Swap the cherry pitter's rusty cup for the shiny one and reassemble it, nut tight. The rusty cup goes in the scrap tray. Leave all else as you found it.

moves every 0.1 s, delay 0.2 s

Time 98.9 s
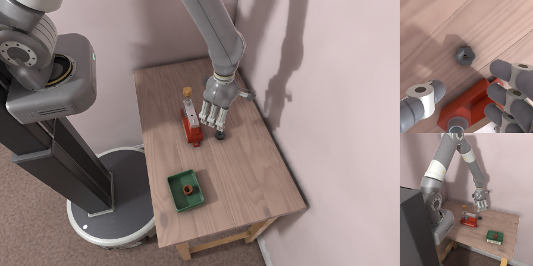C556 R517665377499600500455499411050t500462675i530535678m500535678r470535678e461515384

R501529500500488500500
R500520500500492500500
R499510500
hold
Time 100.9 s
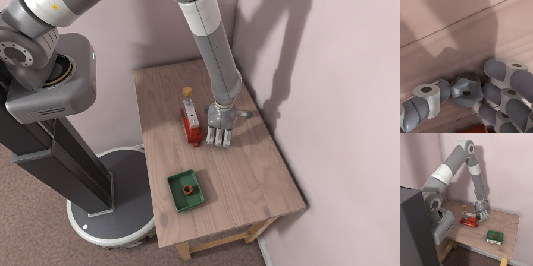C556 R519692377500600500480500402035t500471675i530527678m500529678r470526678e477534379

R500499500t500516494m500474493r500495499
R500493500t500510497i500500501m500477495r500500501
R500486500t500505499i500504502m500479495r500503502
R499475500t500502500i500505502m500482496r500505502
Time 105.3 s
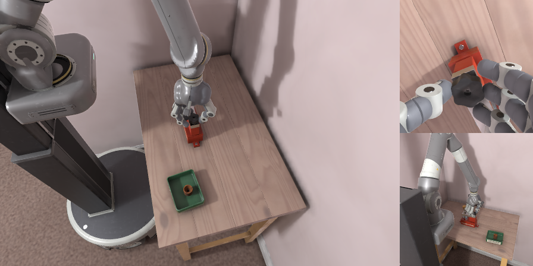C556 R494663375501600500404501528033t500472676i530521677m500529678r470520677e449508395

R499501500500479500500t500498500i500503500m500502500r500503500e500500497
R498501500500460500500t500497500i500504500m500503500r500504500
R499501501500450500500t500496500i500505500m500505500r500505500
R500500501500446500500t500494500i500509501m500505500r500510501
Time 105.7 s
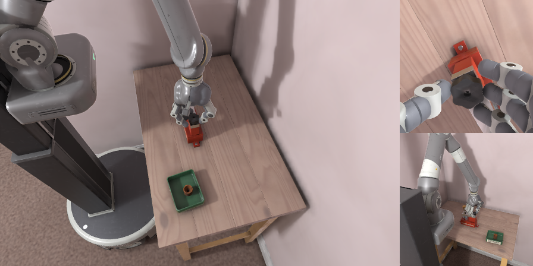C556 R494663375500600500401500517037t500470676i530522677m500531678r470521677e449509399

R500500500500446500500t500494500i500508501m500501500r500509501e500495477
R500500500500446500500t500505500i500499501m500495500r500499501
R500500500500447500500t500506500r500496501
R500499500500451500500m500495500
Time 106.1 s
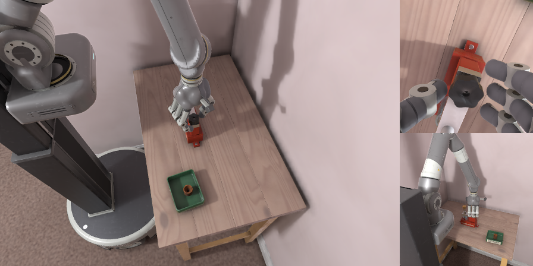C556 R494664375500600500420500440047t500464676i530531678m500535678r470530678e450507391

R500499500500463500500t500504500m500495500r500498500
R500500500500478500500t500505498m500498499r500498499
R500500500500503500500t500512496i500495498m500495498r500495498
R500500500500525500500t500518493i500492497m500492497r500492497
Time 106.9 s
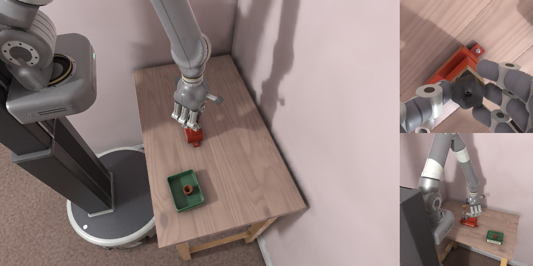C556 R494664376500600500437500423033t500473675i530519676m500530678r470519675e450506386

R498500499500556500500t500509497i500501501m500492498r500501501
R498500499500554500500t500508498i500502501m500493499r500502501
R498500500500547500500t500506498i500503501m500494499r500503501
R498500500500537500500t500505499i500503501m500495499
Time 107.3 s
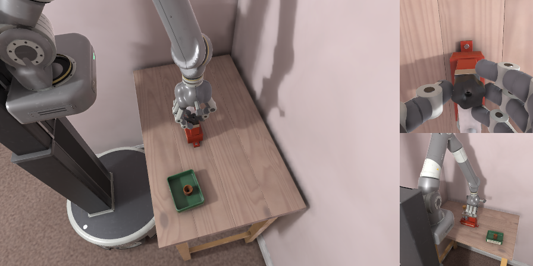C556 R494664375500600500401500485034t500473675i530519676m500530678r470518676e450508395

R498500500500521500500t500504499i500503501r500503501
hold
R499500500500502500500
hold
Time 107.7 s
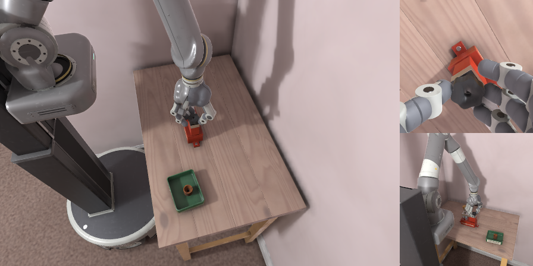C556 R494664375500600500408500538035t500472676i530522677m500530678r470521677e450510402

Rt500503499m500496499
R499500501500499500500t500501500m500499500
R499500501500495500500t500499500m500501500e499498495
R499500500500478500500t500498500i500502500m500503500r500502500e499496487
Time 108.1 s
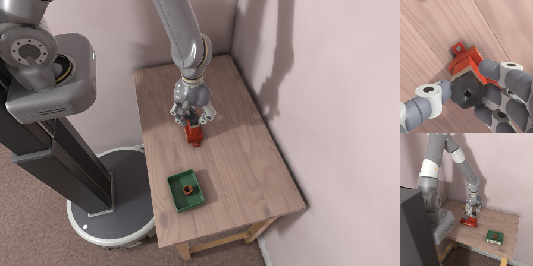C556 R494664375500600500408500539035t500471676i530522677m500530678r470522678e450510402

R499500500500460500500t500497500i500504500m500504500r500504500
R500500500500450500500t500496500i500505500m500505500r500505500
R500500501500447500500t500495499i500509500r500509500
R500499500500446500500t500496500m500501500r500508501
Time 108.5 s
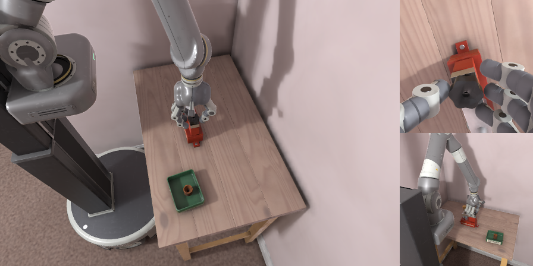C556 R494664375500600500400500497041t500468676i530525677m500533678r470524678e450509398

R500500499500446500500t500505500i500497501m500495500r500498501
R501500500500447500500t500505500i500496501r500496500e501496476
R501500500500451500500t500505500m500495500r500494500
R500499500500463500500t500505500i500497500m500495500
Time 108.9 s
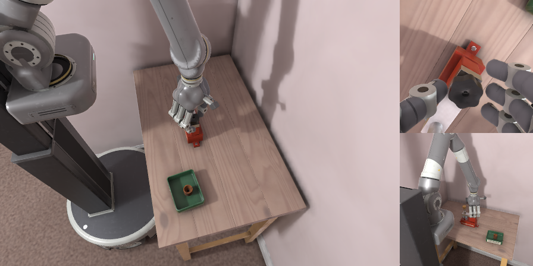C556 R493664375500600500434500425042t500467676i530529678m500533678r470529679e450507389

R499500500501478500500t500501500i500499500m500499500r500499500
R499500500501502500500t500510497i500495498m500496498r500496498
R500500499500525500500t500517494i500491497m500491497r500492497
R500500500500542500500t500519493i500490497m500491497r500491497
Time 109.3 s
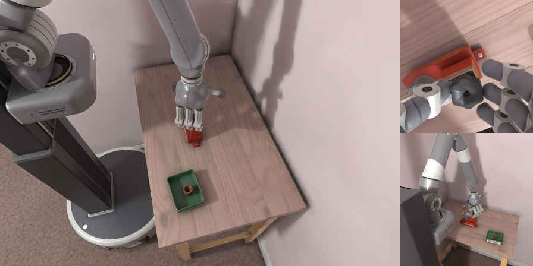C556 R494664375500600500475500403036t500470676i530526678m500529678r470525678e450506382

R500500499500552500500t500518494m500490498
R499499498500556500500t500515496r500497500
R499499498500556500500t500512497i500500501m500491499r500500501
R498500499500556500500t500509497i500502501m500492498r500502501
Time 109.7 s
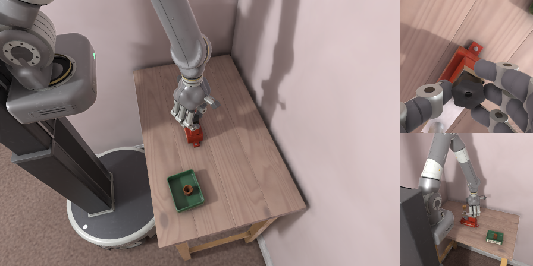C556 R494664376500600500429500430033t500473675i530517675m500530678r470517675e450507388

R498500499500554500500t500506498m500495499e499505520
R498500499500547500500t500502500i500500499m500498500r500500499
R498500500500533500500t500499500m500501500
R498500500500499500500t500499500i500501500m500502500r500501500
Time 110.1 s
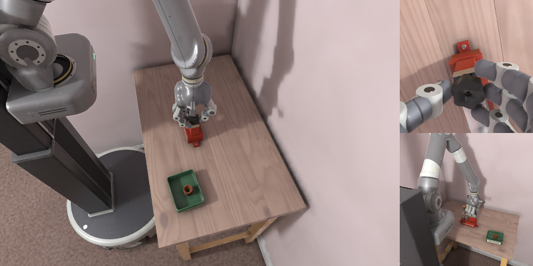C556 R494664375500600500401500513034t500472676i530518676m500530678r470518676e450509397

R499500500500466500500t500498499i500503500m500504500r500503500
R499500500500451500500t500497499i500505500m500505499r500505500
R500500501500446500500t500494500i500512502m500505500r500512502
R500499501500446500500t500494500i500512502m500501500r500512502e501495476
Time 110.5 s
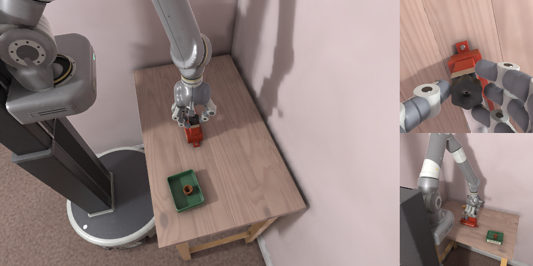C556 R494664375500600500400500497040t500469676i530519675m500533678r470519675e450509398

R500499500500446500500t500503500i500503502m500496500r500503502
R500500499500447500500m500490500
R500500500500451500500t500505500m500495500
R500500500500463500500t500505500m500495500
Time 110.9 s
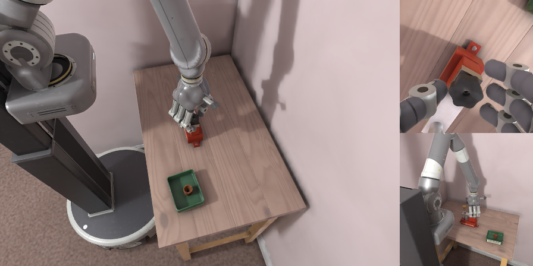C556 R494664375500600500434500425043t500466676i530528678m500533678r470528678e450507388

R500500500500478500500t500504499i500499500m500498499r500499500
R500500500500502500500t500515495i500494498m500492498r500494498
R500500500500525500500t500524491i500489496m500488496r500489496
R500500500500542500500i500490497r500490497
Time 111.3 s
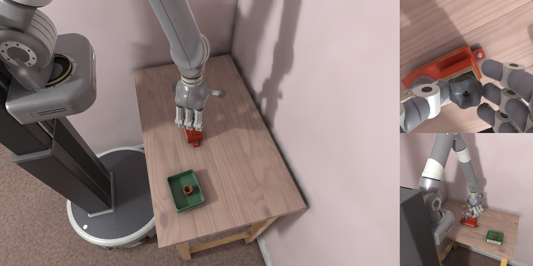C556 R494664375500600500475500403036t500470676i530525678m500529678r470525678e450506383

R499499499500551500500t500520493i500493499m500486497r500493499e499502514
R498499498501555500500t500515495i500498501r500498501
R498499498501556500500t500511496i500502501m500488497r500502501
R498499498500556500500t500507498i500504501m500490498r500504501
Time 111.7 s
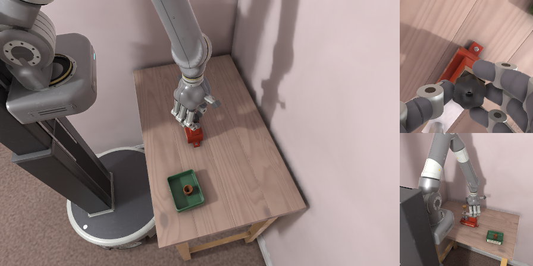C556 R494664376500600500422500437033t500474675i530515675m500530678r470515675e450507388

R498500499500555500500t500505499i500505502m500492499r500505502
R498500500500547500500t500503499i500505501m500494499r500505501
R498500500500537500500t500502499i500504501r500504501
R499500500500521500500t500502499i500503501m500495499r500504501
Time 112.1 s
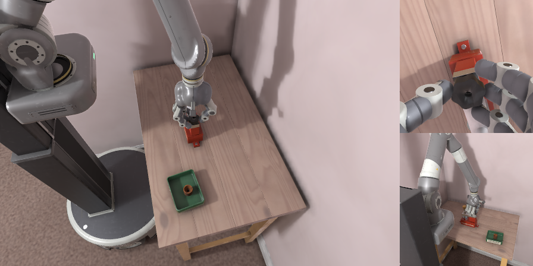C556 R494664375500600500401500514034t500472676i530519677m500530678r470519677e450509397

R499500500500507500500m500495499r500502501
Rt500506498i500500501m500494498r500499500
Rt500509497i500498499m500493498
Rt500507498i500499499m500495499
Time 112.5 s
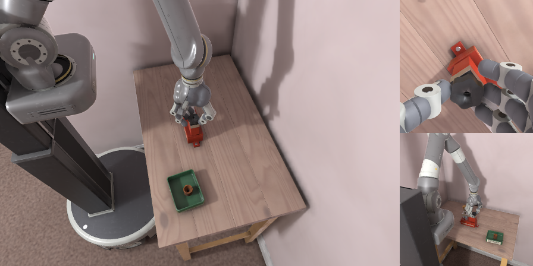C556 R494664375500600500408500539035t500471676i530522678m500529678r470523678e450510402

Rt500502500m500498500r500501500
R500500500500495500500t500499500i500502500m500501500r500502500
R500500501500478500500t500497500i500504501m500502500r500504500
R500500500500460500500t500496500i500505501m500504500r500505500
R500499499500450500500t500495500i500506501m500505500r500505501e500493476
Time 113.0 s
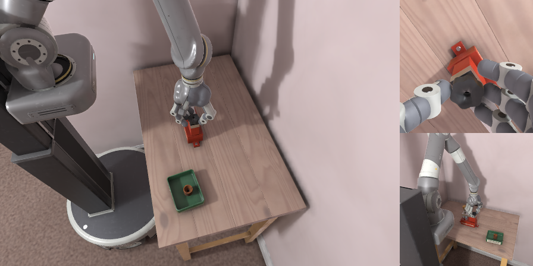C556 R494664375500600500405500532036t500470676i530522677m500530678r470522677e450510402

R500499500500447500500t500495500i500509501r500508501
R500500500500446500500t500497500i500508500m500501500
R500500500500446500500t500505500i500497500m500495500r500497500
R500500500500447500500t500505500i500495500r500495500
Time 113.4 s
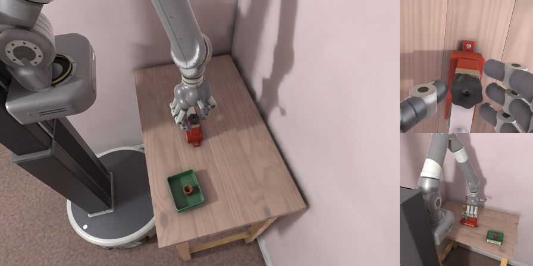C556 R494664375500600500406500467045t500465676i530528678m500534678r470528678e450508393

R500500500500451500500t500505500i500495500m500494500
R500500500501463500500t500505500i500497500m500495500
R500500500501478500500t500510497i500495498m500494498r500495498
R500500500500502500500t500520493i500490497m500489497r500490497
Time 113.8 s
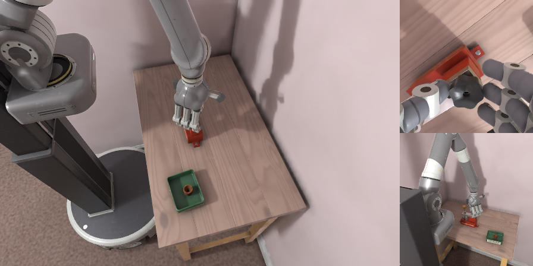C556 R494664375500600499458499409038t500468676i530527678m500530678r470526678e450506385

R500500500500525500500t500523491i500489497m500488496r500489497
R500499499500542500500t500519493i500494498m500489496r500494498e499501511
R499499498500552500500t500516495i500497500m500487497r500497500
R498499498500556500500t500511497i500501501m500489498r500501501
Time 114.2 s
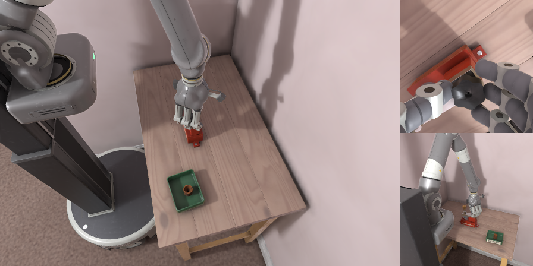C556 R494664376500600500453500412033t500474675i530517675m500530678r470517675e450507385

R498499498500556500500t500508498i500503501m500491498r500503501
R498499499500556500500t500506498i500504501m500492498r500504501
R498500499500555500500t500504499i500503501m500495499r500503501
R498500500500548500500t500502500i500499500m500498500r500499500e499504518
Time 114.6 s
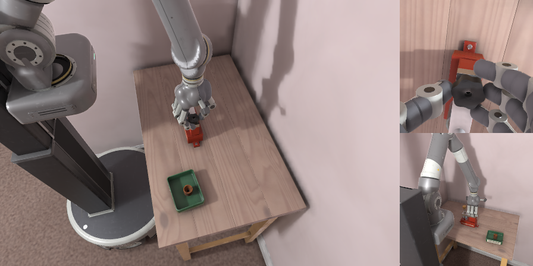C556 R494664375500600500403500474034t500473675i530517676m500530678r470517676e450508393

R499499500500534500500t500500499m500501500
R499500500500500500500t500499499i500500499m500502500r500500499
R499500501500466500500t500498500i500502500m500504500r500502500
R499499500500450500500t500497500i500504500m500505500r500504500
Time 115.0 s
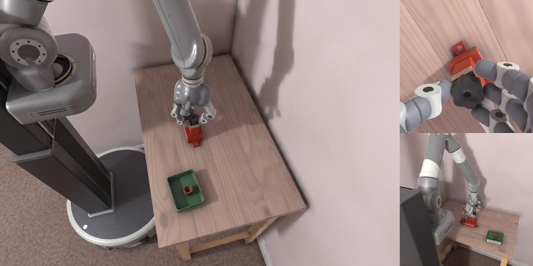C556 R494664375500600500405500531036t500471676i530518676m500530679r470518676e450510400

R500500500500447500500t500493500i500512501m500505500r500512501
R500500500500446500500t500493500i500512502m500501500r500512502
R500499500500446500500t500503500i500503502m500494499r500503502
R500499500500447500500t500504500e500496476
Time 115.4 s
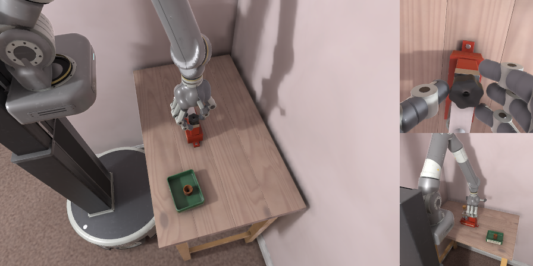C556 R494664375500600500406500467044t500467676i530522676m500535679r470522676e450508393

R500500500500450500500m500494499
R500500500501463500500t500505500m500495500
R500500500501479500500t500501500m500499500
R500500500500503500500t500510497i500494498m500495499r500494498
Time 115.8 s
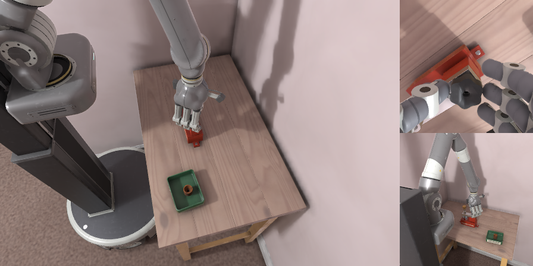C556 R494664375500600499465500406038t500468676i530526678m500529678r470526678e450506384

R500500500500525500500t500520493i500489497m500490497r500489497
R500500500500541500500t500524491i500488496m500488496r500488496
R500500499500551500500t500519493i500493498r500493498
R499499498500555500500t500516495m500488497r500496499
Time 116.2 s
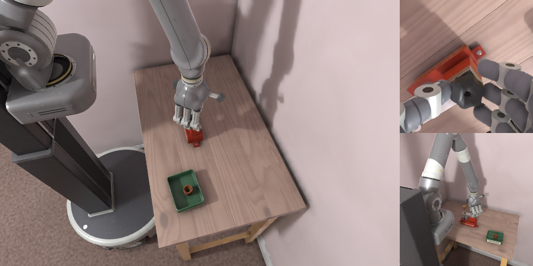C556 R494664376500600500452500412033t500472675i530519676m500529678r470519676e450506384

R498499498500556500500t500511497i500501501m500489498r500501501
R498499499500555500500t500507499i500503502m500491499r500503502
R498499499500554500500t500505499i500504502m500493499r500505502e499504520
R498500500500547500500t500503499i500505502m500494499r500505502
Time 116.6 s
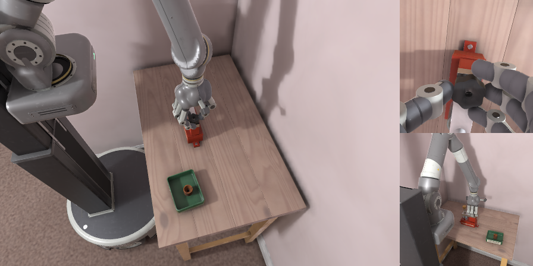C556 R494664375500600500403500475033t500473675i530515675m500530678r470514675e450508393

R498500500500536500500t500502499i500504501m500495499r500504501
R499500500500520500500t500501500i500504501r500503501
R499500500500507500500m500496499r500503500
Rt500501499m500497499
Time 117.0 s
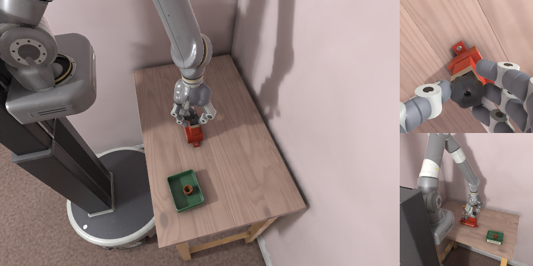C556 R494664375500600500406500533035t500471676i530519677m500529678r470519677e450510401

Rt500502499
Rt500501499
Rt500501500m500499500r500499500
R500500500500495500500t500499500m500501500r500500501
R500500500500478500500t500498500i500502500m500503500r500502500
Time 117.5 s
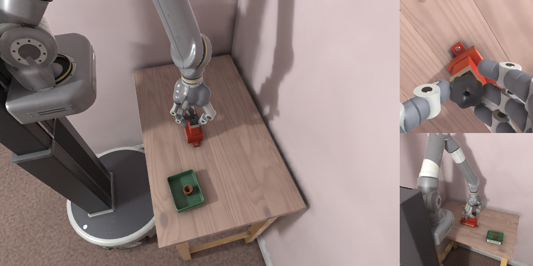C556 R494664375500600500408500539036t500470676i530521678m500529678r470522677e450510402

R500500500500460500500t500497500i500504500m500504500r500504500
R500500500500450500500t500496500i500505500m500505500r500505500
R500500500500446500500t500494500i500510500r500510500
R500499500500446500500t500497500m500501500e499495475
